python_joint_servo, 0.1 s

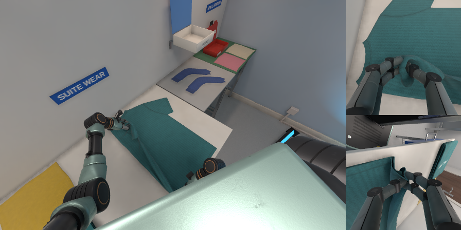R joints -40 1 117 45 -86 -124, 165 -83 870, -10 68 -72, -44 62 65, 0, tips 0 -2 141, 12 10 146, -12 4 144. L joints 27 -7 61 20 -68 26, 633 71 899, 32 -44 -84, -87 -49 -8, 0, tips 0 8 144, 12 -9 145, -12 -8 145. Torso joints 853. Base. Head -22 54. Camera 120 -28 1605, 54 -22 -81, -38 -92 0
right.servo_j([-0.702, 0.026, 2.049, 0.778, -1.500, -2.169])
right.gripper.move(0.000)
right.move_thumb(0.000, -0.002, 0.141)
right.move_index(0.012, 0.010, 0.146)
right.move_middle(-0.012, 0.004, 0.144)
left.servo_j([0.476, -0.130, 1.069, 0.346, -1.194, 0.460])
left.gripper.move(0.000)
left.move_thumb(0.000, 0.008, 0.144)
left.move_index(0.012, -0.009, 0.145)
left.move_middle(-0.012, -0.008, 0.145)
torso.move(0.853)
base.move(0.000, 0.000, 0.000)
head.move(-0.393, 0.944)

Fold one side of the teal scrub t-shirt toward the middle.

right.servo_j([-0.676, 0.083, 2.004, 0.844, -1.476, -2.170])
right.move_thumb(0.000, 0.004, 0.139)
right.move_index(0.012, 0.000, 0.141)
right.move_middle(-0.012, -0.002, 0.142)
left.servo_j([0.473, -0.145, 1.017, 0.333, -1.110, 0.442])
left.move_thumb(0.000, -0.003, 0.139)
left.move_index(0.012, -0.001, 0.142)
left.move_middle(-0.012, 0.001, 0.141)
